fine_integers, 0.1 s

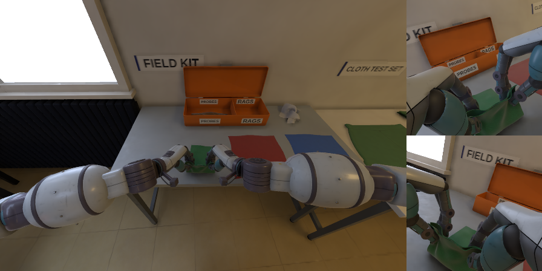R 564 -33 896, 18 37 -91, 94 22 28, 0, tips 22 52 151, 30 69 154, 6 66 153. L 563 63 895, 19 -37 -91, -94 21 -28, 0, tips 22 -51 152, 31 -69 154, 6 -66 152. Base. Head 0 45. Camera 195 0 1449, 71 0 -71, 0 -100 0
56430,-3263,89613,-18056,-23863,-6410,0,2197,5185,15131,3003,6947,15383,642,6583,15254,56318,6253,89471,18219,-23865,6383,0,2186,-5094,15183,3054,-6872,15419,619,-6594,15213,0,0,0,12,7864

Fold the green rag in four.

57851,-3260,90086,-17922,-23190,-5322,0,2370,6848,14445,2893,5714,14871,586,6394,15166,57639,6255,89944,18078,-23196,5291,0,2425,-6949,14456,2939,-5389,14817,637,-6301,15076,-7,3,0,15,7858
